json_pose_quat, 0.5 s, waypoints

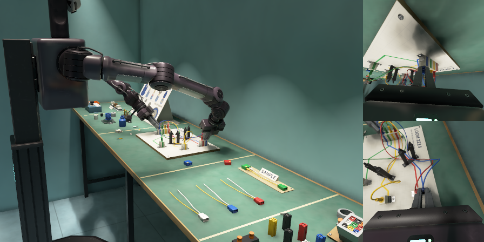R 676 -148 60, 7 60 -79, 99 -12 -1, 7. L 546 142 59, 52 -51 -69, 70 71 1, 7. Base. Camera -163 -1378 526, 48 84 -25, 87 -49 2
{"right": {"position": [0.676, -0.148, 0.060], "rotation": [0.215, -0.709, -0.628, -0.238], "gripper": 0.007}, "left": {"position": [0.546, 0.142, 0.059], "rotation": [0.364, 0.351, 0.850, -0.147], "gripper": 0.007}, "base": [0.000, 0.000, 0.000]}

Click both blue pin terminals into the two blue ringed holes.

{"right": {"position": [0.674, -0.148, 0.044], "rotation": [0.213, -0.712, -0.629, -0.228], "gripper": 0.000}, "left": {"position": [0.546, 0.142, 0.044], "rotation": [0.352, 0.353, 0.855, -0.145], "gripper": 0.000}}
